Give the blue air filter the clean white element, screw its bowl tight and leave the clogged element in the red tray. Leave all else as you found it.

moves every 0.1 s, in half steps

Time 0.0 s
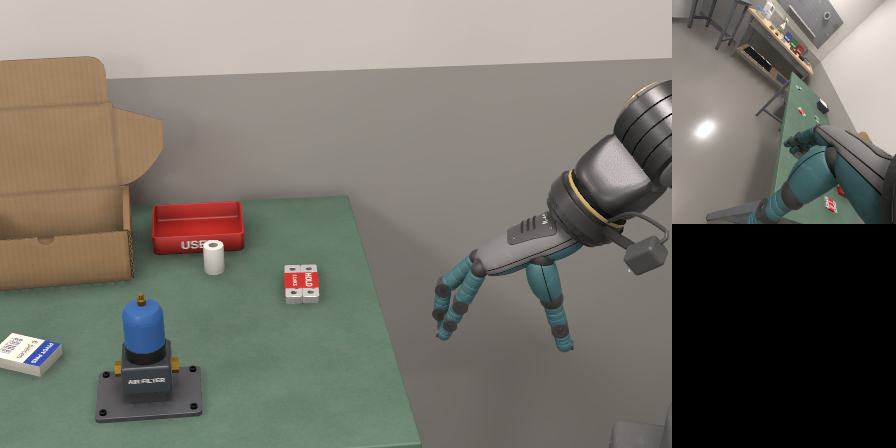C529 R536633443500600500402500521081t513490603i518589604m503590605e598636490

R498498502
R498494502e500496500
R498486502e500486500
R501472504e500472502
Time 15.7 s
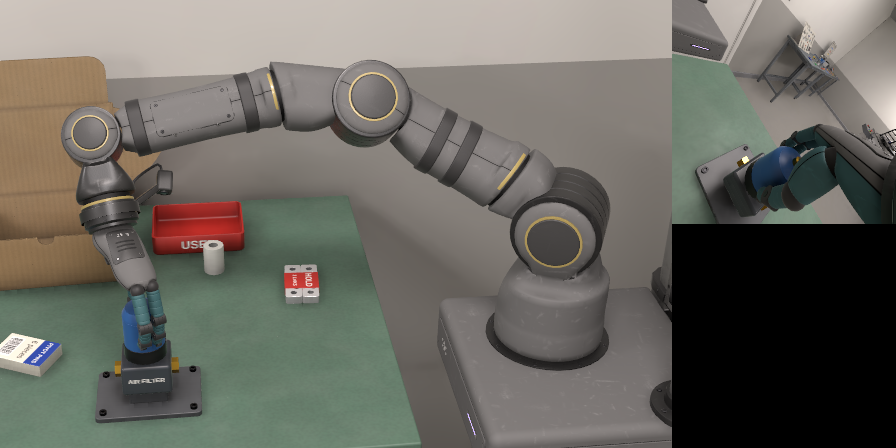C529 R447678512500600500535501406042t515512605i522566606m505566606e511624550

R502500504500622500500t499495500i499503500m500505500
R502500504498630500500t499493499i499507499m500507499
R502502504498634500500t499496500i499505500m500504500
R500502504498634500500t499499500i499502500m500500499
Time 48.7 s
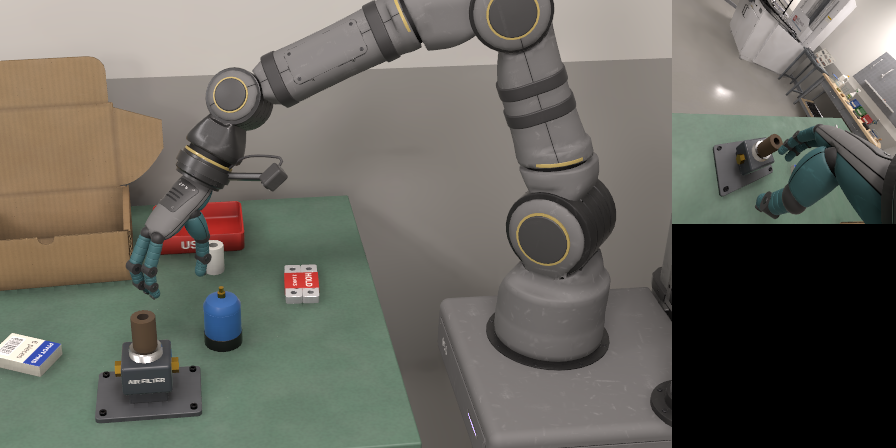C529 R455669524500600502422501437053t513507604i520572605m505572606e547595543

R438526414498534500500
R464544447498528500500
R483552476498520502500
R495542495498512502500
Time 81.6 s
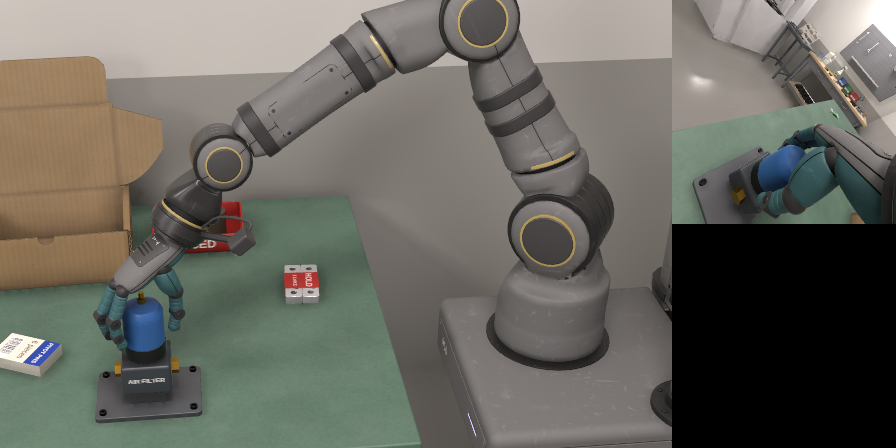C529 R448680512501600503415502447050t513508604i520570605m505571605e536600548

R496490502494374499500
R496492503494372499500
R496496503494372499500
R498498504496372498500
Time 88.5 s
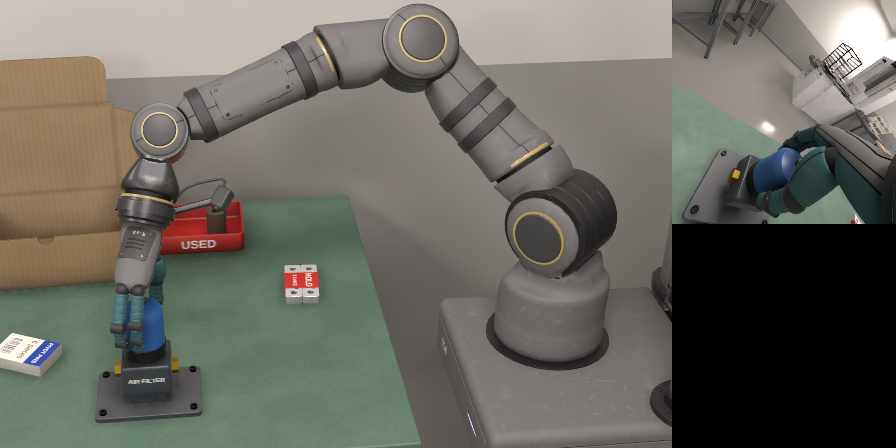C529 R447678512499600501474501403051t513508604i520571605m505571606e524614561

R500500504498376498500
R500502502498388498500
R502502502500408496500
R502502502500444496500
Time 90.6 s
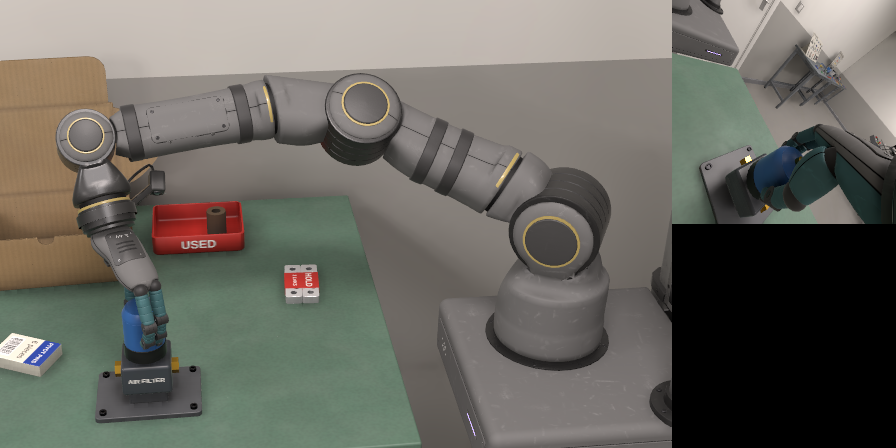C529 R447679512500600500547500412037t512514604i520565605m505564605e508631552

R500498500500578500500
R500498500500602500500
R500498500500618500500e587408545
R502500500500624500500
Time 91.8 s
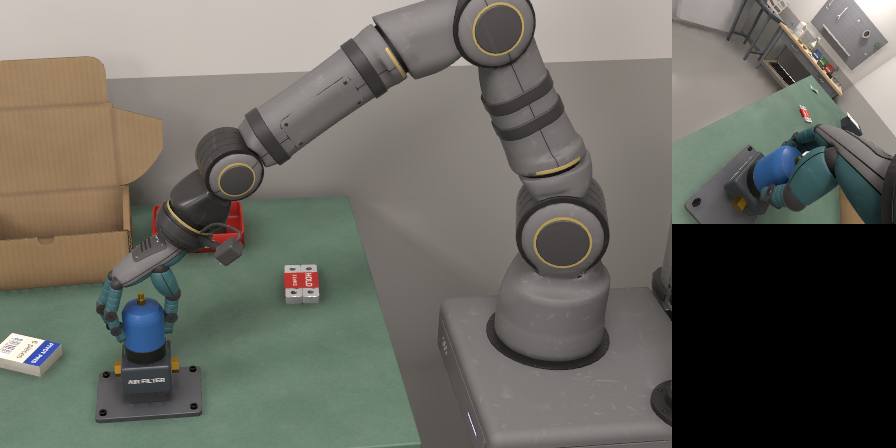C529 R447679512501600499402501483037t512515605i520564605m504564605e541596535

R500500500502610500500
R498500500504616500500
R498500500504622500500
R498500500504626500500
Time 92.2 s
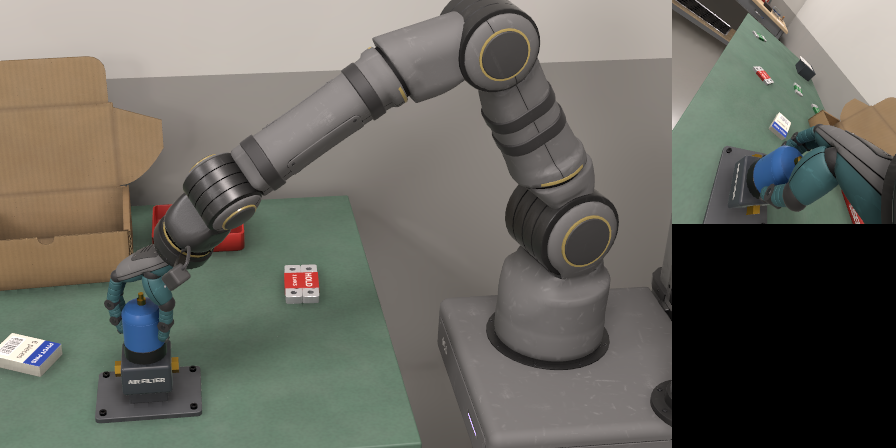C529 R447679512501600498416501554037t513514605i520564605m504564605e538599524

R498500500504626500500
R498500500504626500500
R498500500502622498500e421580456
R498500500502610498500
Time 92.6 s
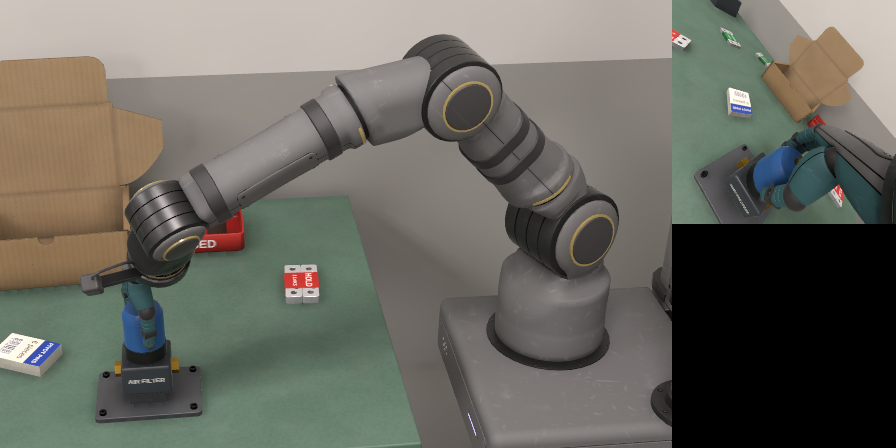C529 R447679512499600499466501594037t512514605i520564605m504563605e527609514

R500500500502588498500
R500500500502554498500
hold
hold
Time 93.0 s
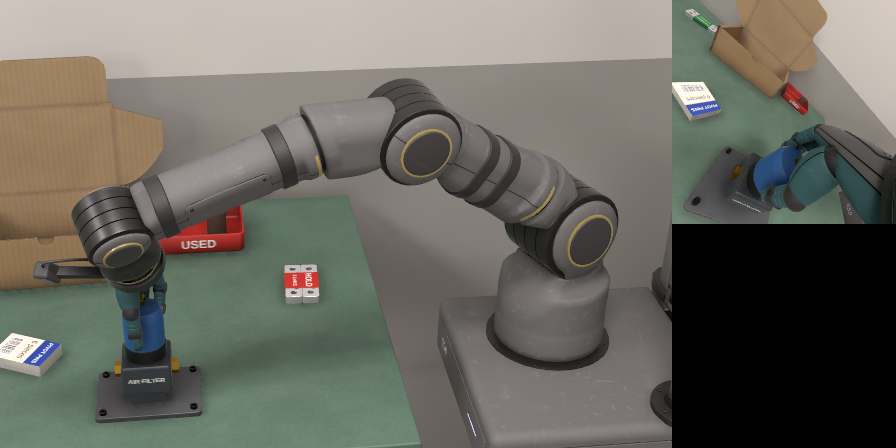C529 R447679512499600500514500599037t512514605i520564605m504564605e519618512

hold
Rt505535488i498481495m500483494
R500500502500496500500t502517497i499491499m500492498
R500500502500482500500t500499500i500501500m500500501
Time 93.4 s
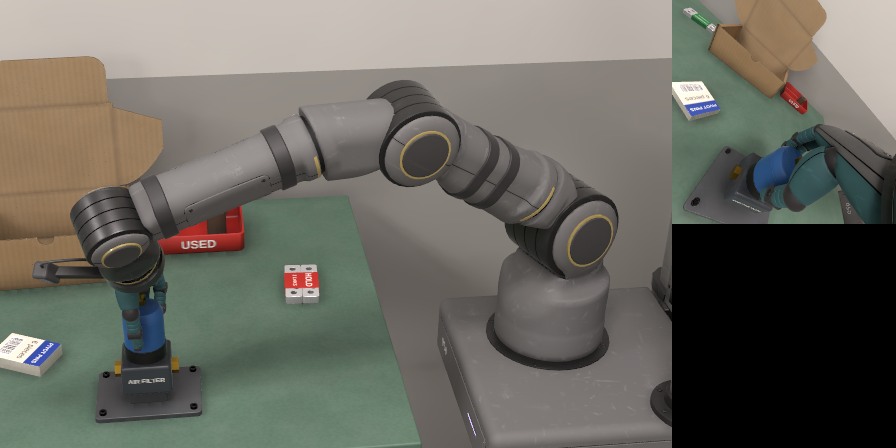C529 R447679512500600500514500599038t512513605i520564606m504564605e519618512

R498500500500462500500m500501500
R498500500500428500500t500499500i500502500m500502500
R498498500500396500500t500499500i500502500m500502500
R500498500500374500500t500497500i500503500m500503500
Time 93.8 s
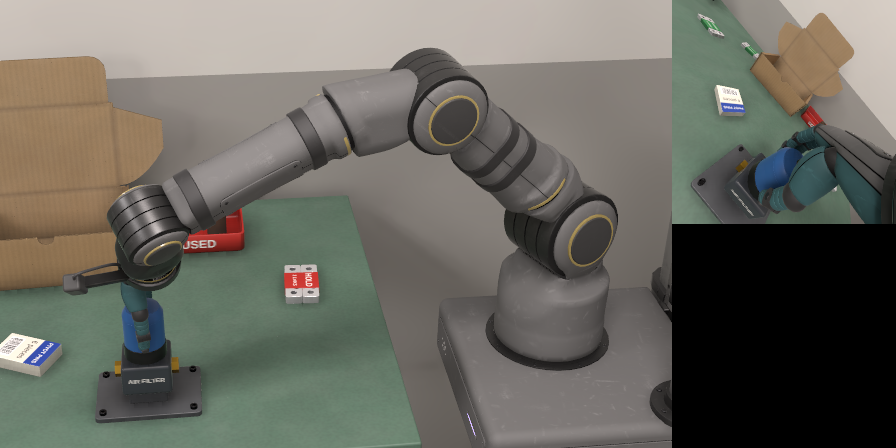C529 R447679512500600500470500595044t513511605i520567606m504567606e526610514

R502498502500366500500t500493499i500506500m501507499
R502498502500366500500t500495500i500504500
R502498500500366500500t500498500i500501500m501502500
R502498500500376500500t500501500m500499500
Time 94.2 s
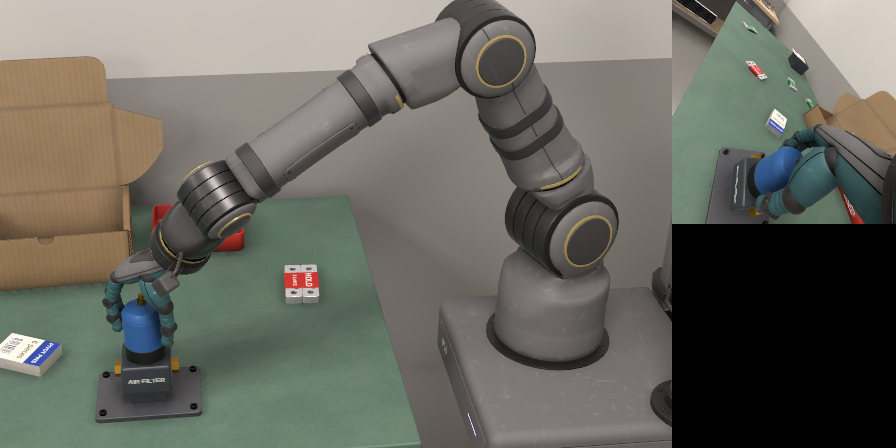C529 R447679512501600500416500554054t512506605i520571606m505573605e538599523

R502498502498386500500t500502500m500498500
R500498504498394500500
R498498504498400502500
R496498503498402502500
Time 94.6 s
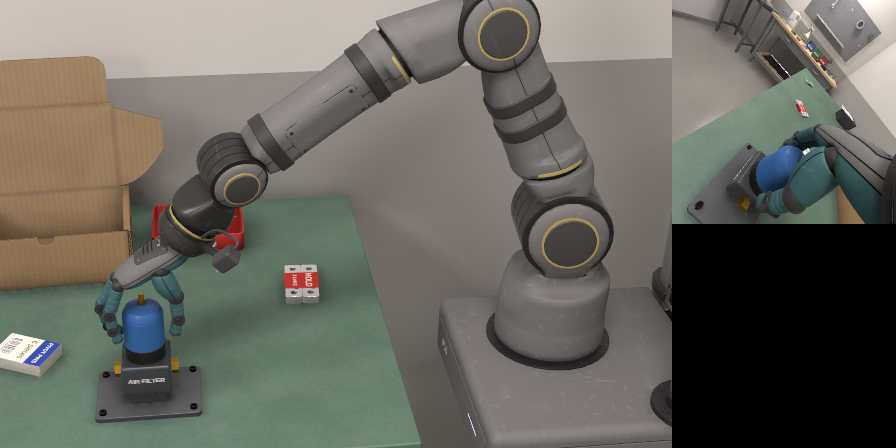C529 R448679512501600501401501483051t512507605i520571606m505571605e541596534

R496500503498396500500e465524607
R496496502498382500500
R496492502496372500500
R496490502494366501500
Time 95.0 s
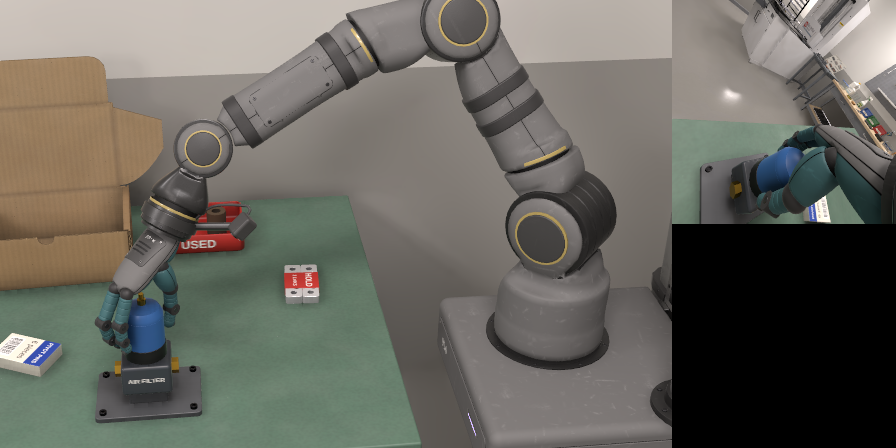C529 R448679512500600503435502424051t512507605i520571606m505571605e534602552

R496492503494364499500
R496496503494364497500
R498498504496364498500
R500502504498366498500
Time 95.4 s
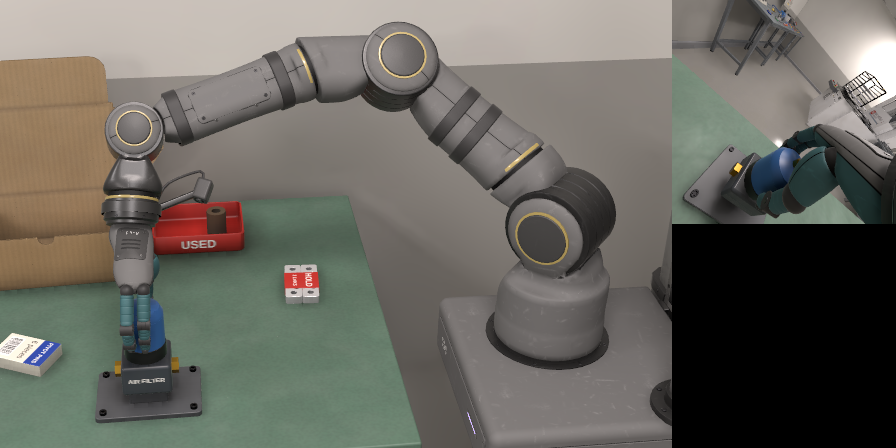C529 R447678512499600500509501400051t512507605i520571606m505571605e518619560

R502502504498376498500
R502502502500392496500
R502502502500424496500
R502502502502458498500
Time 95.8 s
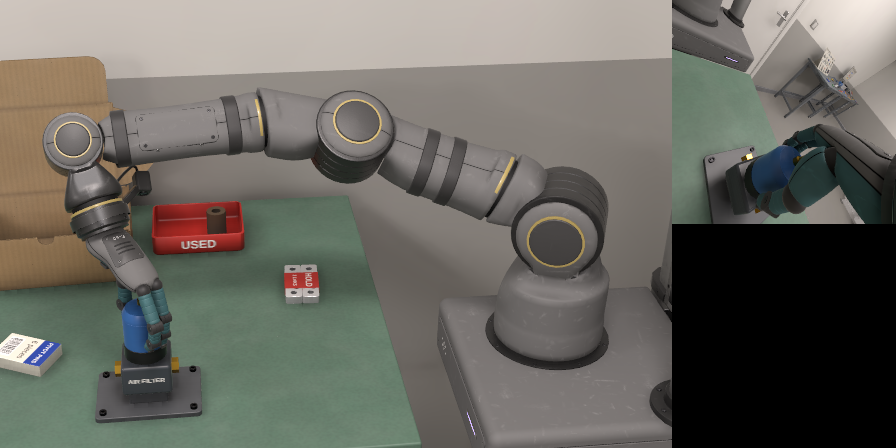C529 R447679512499600500563500423051t512507605i520571606m505571605e505635546

hold
R504500502500496498500
R502498502
hold
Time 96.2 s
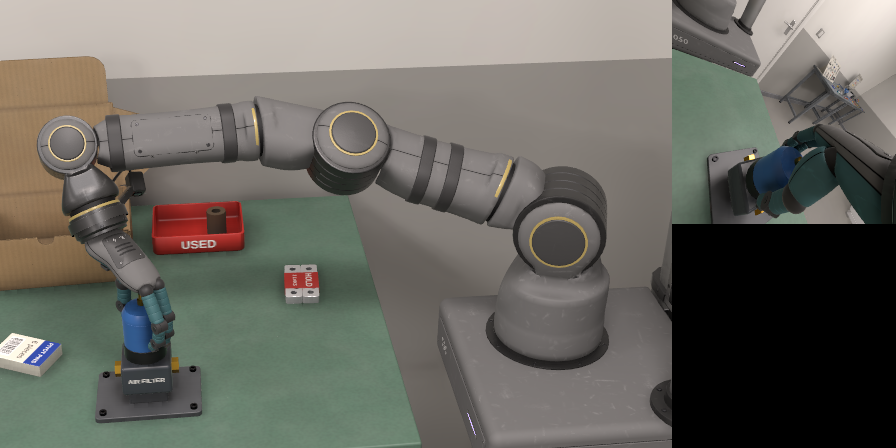C529 R447679512500600500566500425051t512507605i520571606m505571605e504637543

hold
hold
Rt500505500i500496500m500495500
hold
Ri500496500m500495500
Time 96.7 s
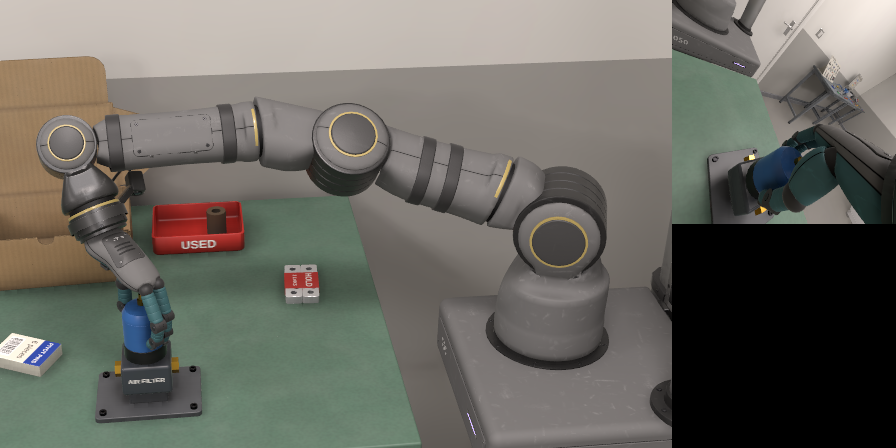C529 R447679512500600500566500425043t513511605i520567606m505567605e504638543

R500500500500502500500t500504500i500495500m500495500
Rt500499500i500495500m501500500
Rt500506499i500497499m500498499
Rt502521496i499491498m500491497
R500500502500506500500t503535489i498484496m499484495
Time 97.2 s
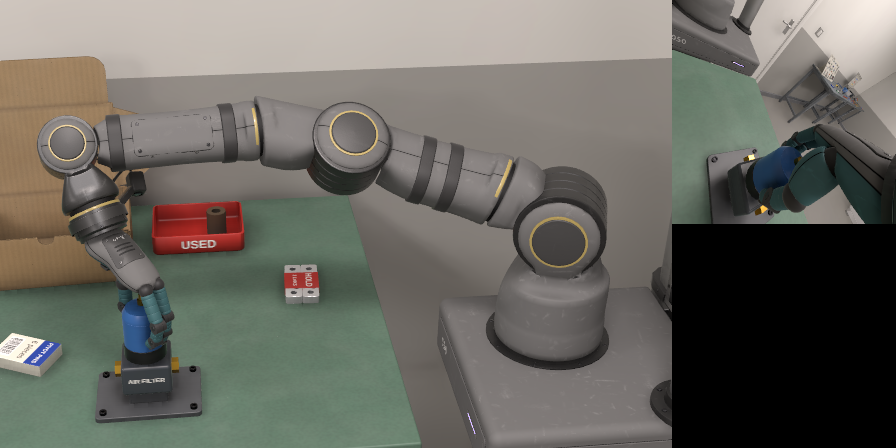C529 R447679512500600500565500424040t513513604i520565605m505565605e504637543

R500498502500524500500t504537487i498481496m499482495
R500498500500548500500t504538486i498479495m499480494
R500498500500580500500
R500498500500606502500
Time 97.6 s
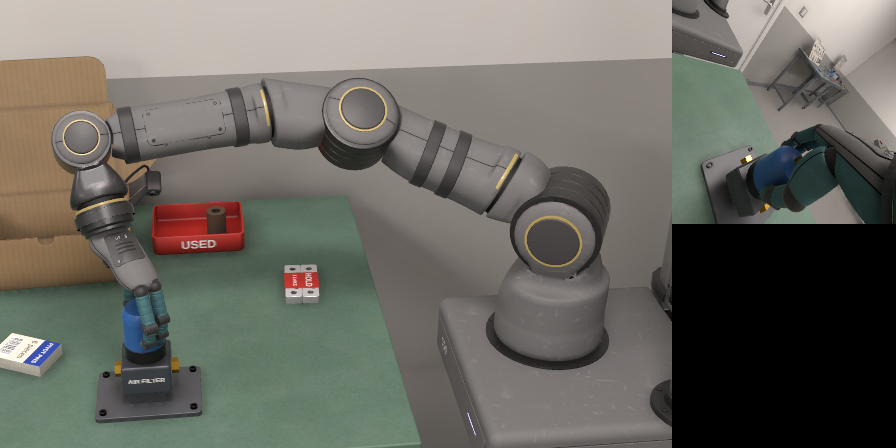C529 R447679512500600500546500411037t513514604i521564605m505564605e508631551

R502498502500622502500
R502498502500628500500
R502500502498630500500
R500500502498630500500
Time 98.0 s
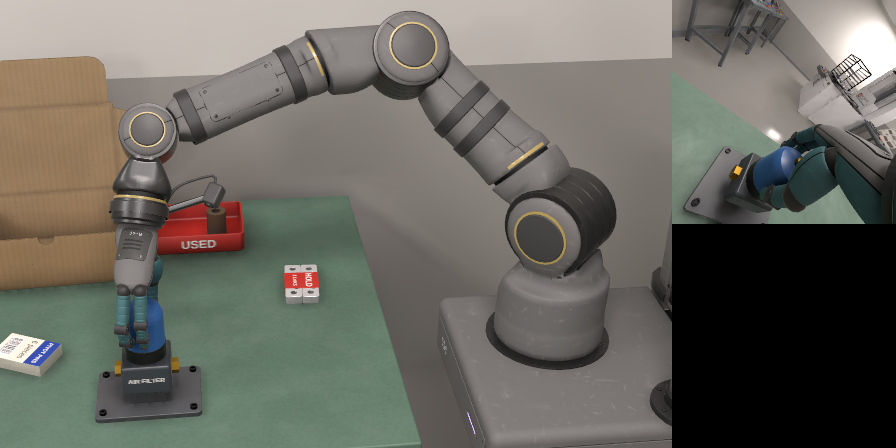C529 R447679512500600501475501403037t513514605i521563605m504564605e524613560

R502500500500630500500
R502502500500628500500
R502502502500620500500
R502502502500610502500
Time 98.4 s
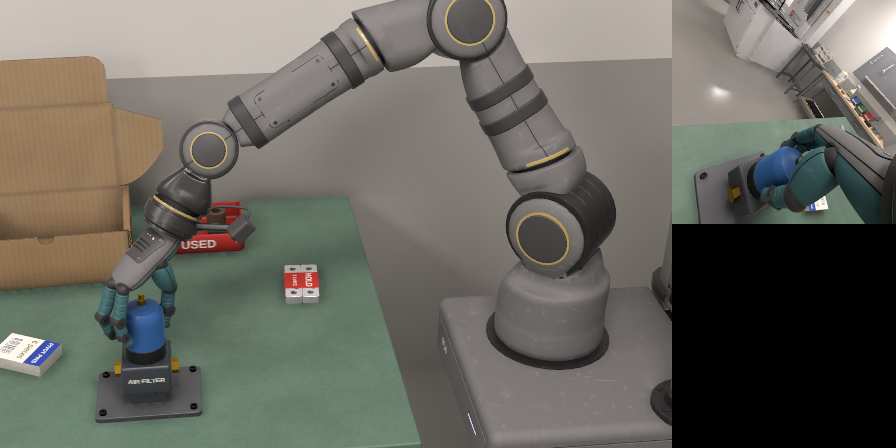C529 R447679512501600500415501447037t512514604i521563605m504564605e536599547

R502500502500602500500
R502500500500600500500
R500500500500600500500
R500500500502608500500
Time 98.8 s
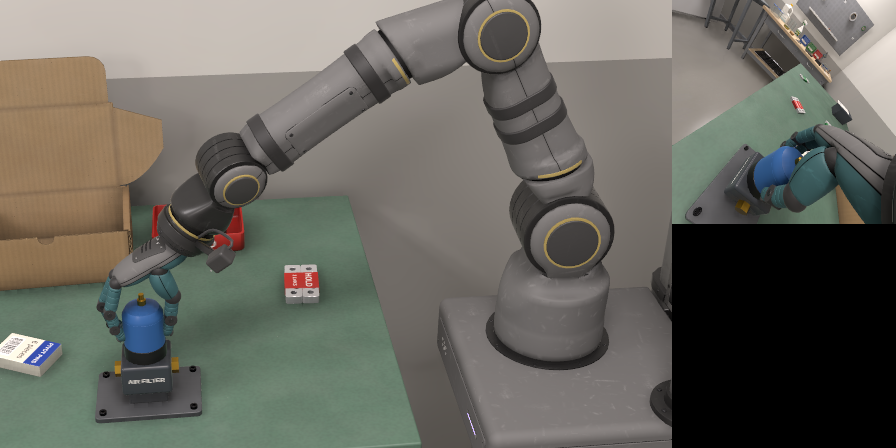C529 R447679512501600499400501504037t512514604i521564605m504564605e541596531

R500500502504616500500
R500500502504616500500e467528444
R500500502504608502500
R500500500504594500500
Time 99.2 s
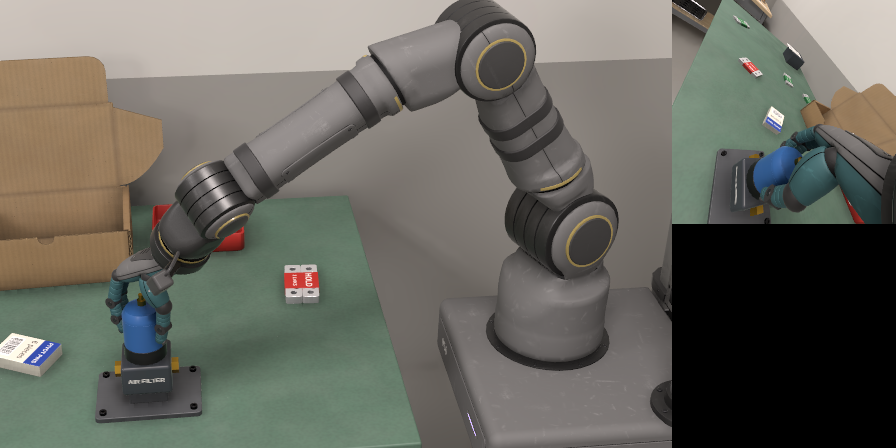C529 R447679512500600499424501565037t513514604i521563605m505564605e537600522

R500500500502582500500
R500500500502568498500
R500500502502558500500
R500500502502550500500
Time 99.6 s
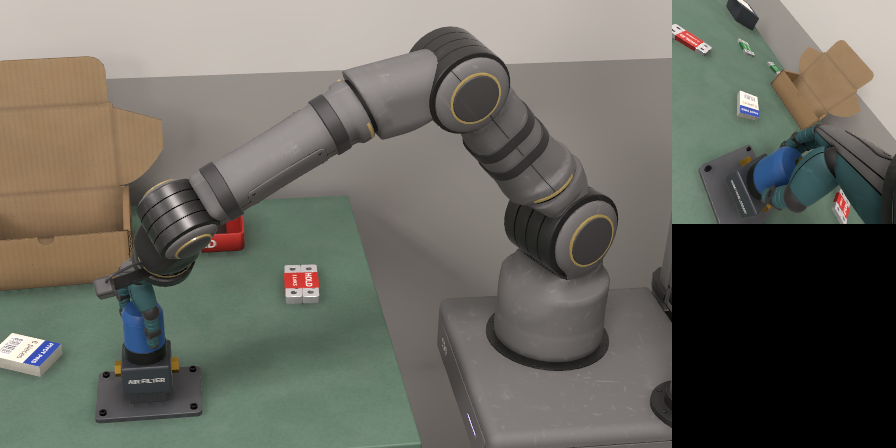C529 R447679512500600500458500591037t510514604i522563605m505564605e530606516

R502500502500546500500
R502500502500540500500t509538486i496481495m500480493
R502500502500538498500
R502498502500528498500
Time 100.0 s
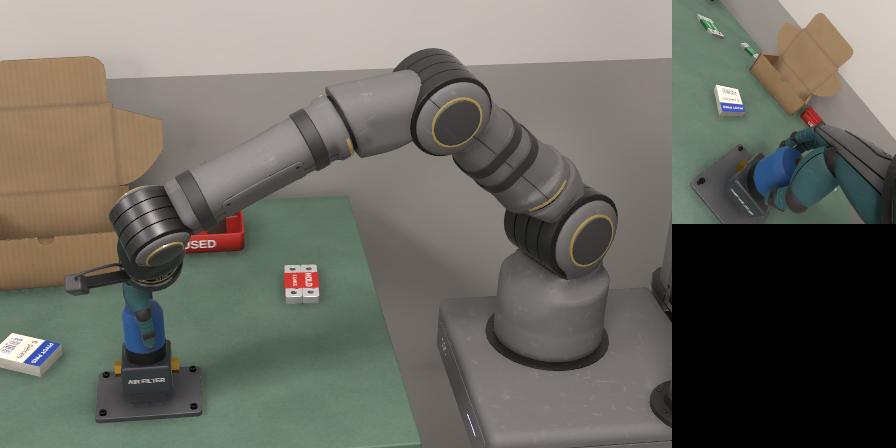C529 R447679512500600500482500598036t507515604i523563605m505564605e526611513

R502498502500520500500t512538485i495480494
R502498502500514500500
R502498502500512500500t514538485
R502498502500512500500
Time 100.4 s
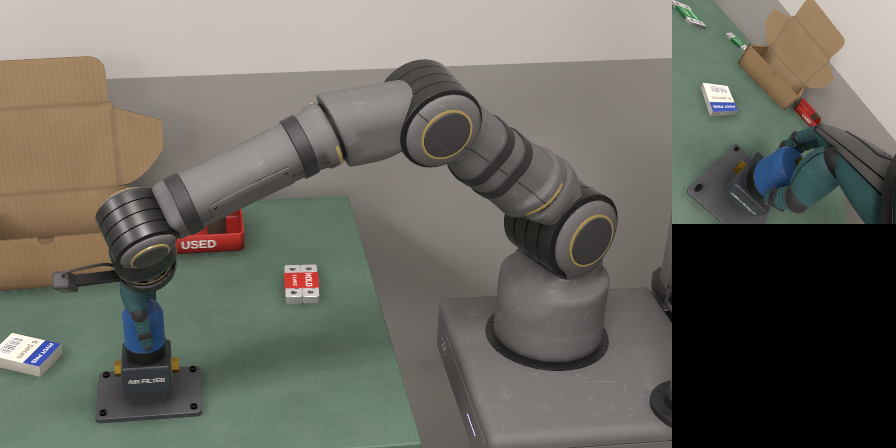C529 R447679512500600500491500600036t508515604i523563605m506564605e524613512

R502498502500510500500
R500498502500508500500
hold
Rt514538485i495479494
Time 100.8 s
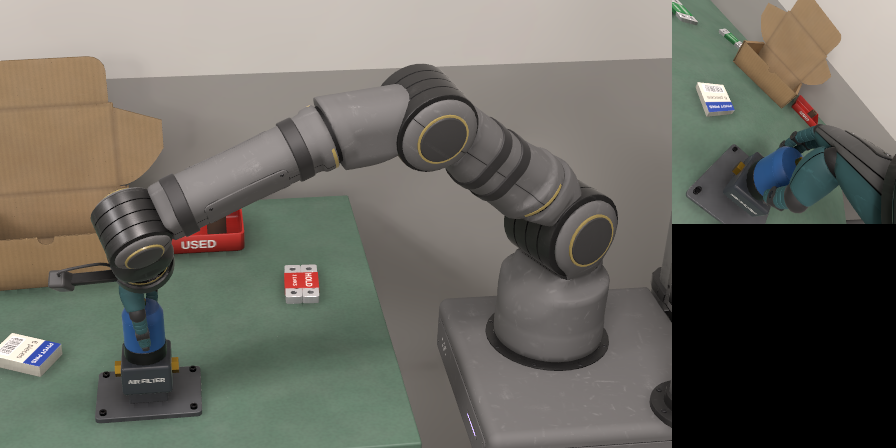C529 R447679512500600501495499600037t509514604i522563605m506564605e523614512

hold
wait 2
R500500502500500500500t514539485
hold
hold
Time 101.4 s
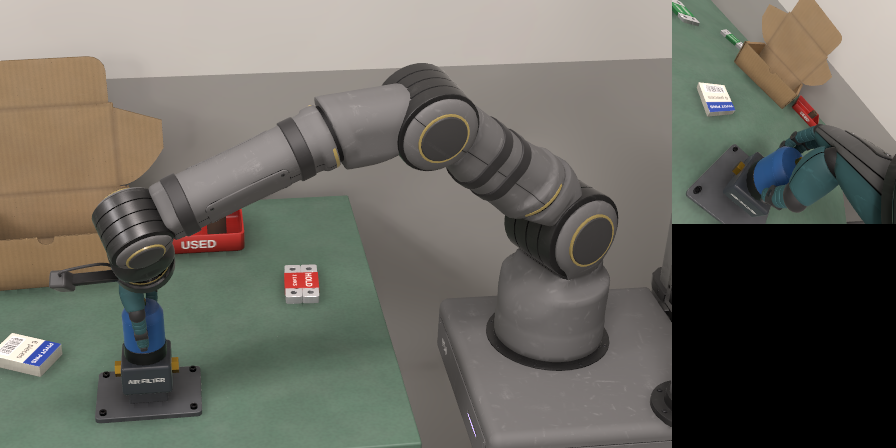C529 R447679512500600500494500600037t511514604i522563605m505564605e523614512

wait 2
Rt511533489i496482495m499484494
R500498502500502500500t505513498i498493499m500493499
Rt500499500i500501500m501500500
R500496502500500500500t500499500m501501500
R500478500500494500500t500499500i500502500m500502500
R500454500500484500500t500499500i500502500m500502500
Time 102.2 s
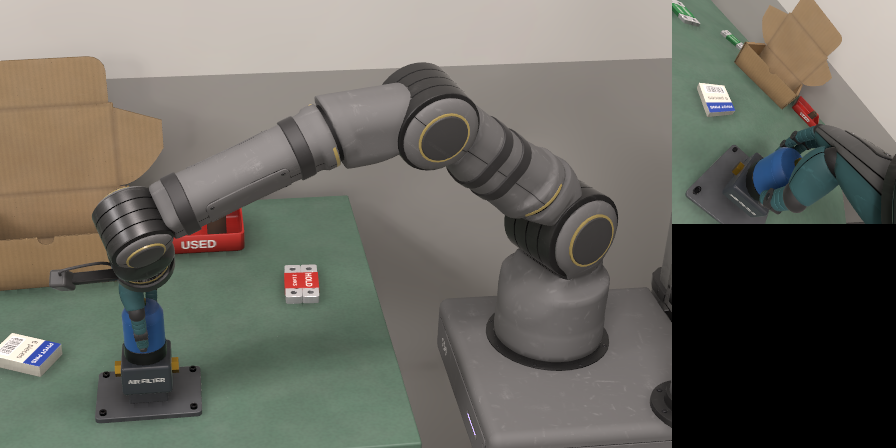C529 R447678512500600501493499600042t511511605i523565605m506567606e524613512

R500422500500460500500t501496500i500505500m500505500
R502400502500436500500t501491500i499510500m500511500
R509384505498414500500t501488500i498513500m500514500
R521378507498400500500t501486500i498515500m500516500
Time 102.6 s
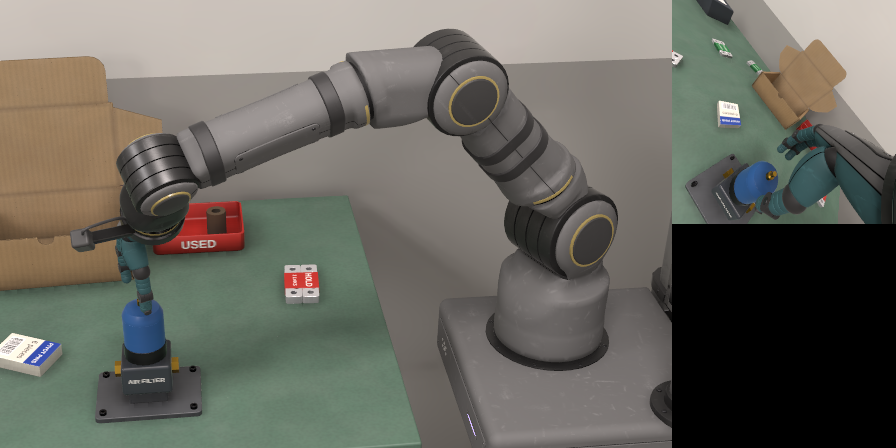C529 R447663512500600500462500592060t512503605i522575606m506577606e533604517

R539384511500394500500t501486498i498511499m500513499
R553396511500396500500i499507499
R553420512500404500500i500505499
R543444509500418500500i500503499m500501500
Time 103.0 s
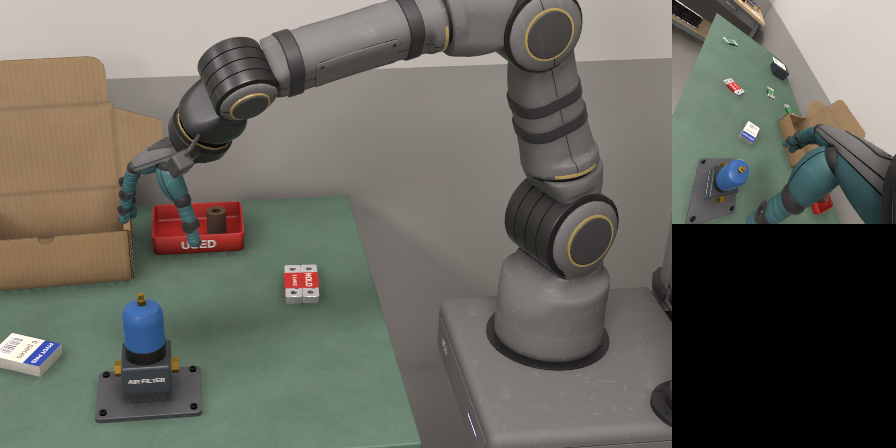C529 R454646513500600500419500559081t513491603i520587605m506589605e552593530

R525468507500446500500t500499500
hold
R502496502500492498500
hold
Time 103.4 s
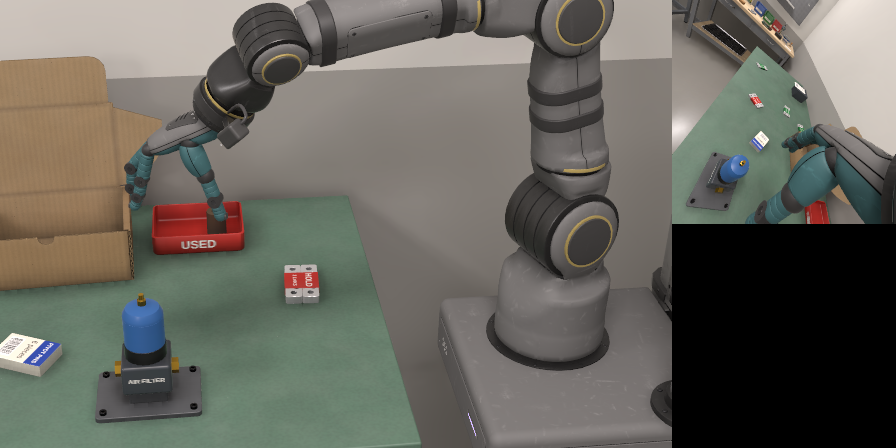C529 R459641514500600500405500532081t513489603i520586605m506590605e559592533

hold
R498500502500500500500
hold
hold
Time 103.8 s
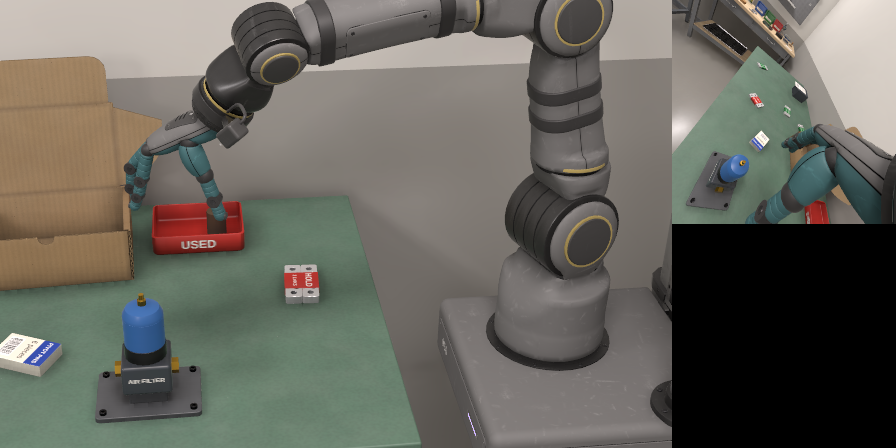C529 R458641514500600500405500532081t513489603i520585605m506590605e559592533

hold
hold
hold
hold
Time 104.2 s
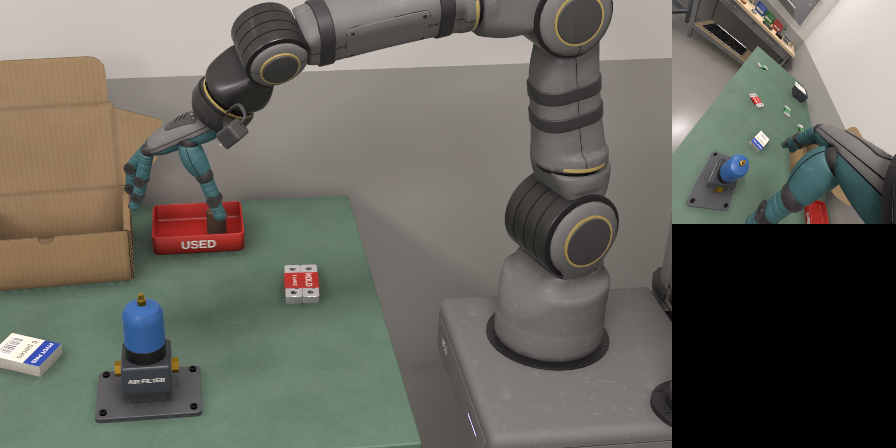C529 R458641514500600500405500532081t513489603i520585605m506590605e559592533

done
